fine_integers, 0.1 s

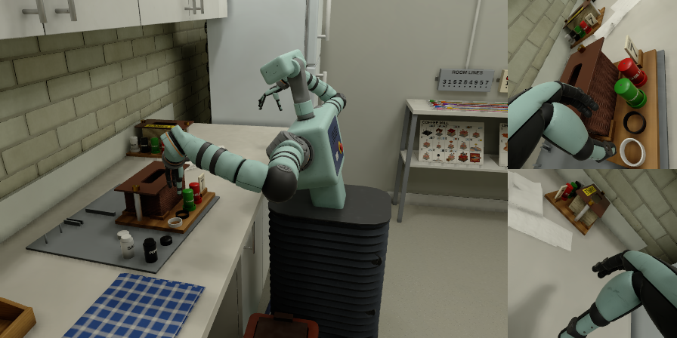R 326 -392 193, 0 0 -100, 100 0 0, 81, tips 13 -10 103, 18 89 104, 3 90 105. L 397 436 140, 1 -2 -100, -72 69 -2, 47, tips 12 -9 104, 20 -70 105, 5 -69 106. Base. Camera -151 1392 640, 28 -88 -38, -95 -30 -1
32636,-39155,19336,-22196,-22198,16,8060,1263,-1039,10329,1783,8900,10427,339,8963,10528,39689,43626,14020,12378,-28851,349,4746,1214,-945,10438,2003,-6953,10522,512,-6950,10550,0,0,0

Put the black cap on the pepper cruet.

32643,-39170,19329,-22197,-22192,34,8060,1258,-1031,10331,1785,8896,10429,337,8960,10529,39357,48799,13268,12405,-28850,197,4778,1223,-928,10438,2000,-6913,10521,506,-6919,10555,-1,8,2
